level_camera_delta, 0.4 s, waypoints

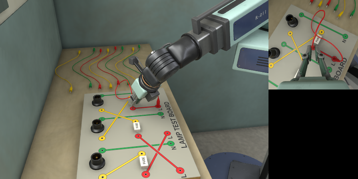R -7 487 700, -34 82 45, 80 0 60, 10. Base. Camera 528, -1 53 85, 100 2 0

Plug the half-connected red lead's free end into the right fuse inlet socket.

R501510500500500500490
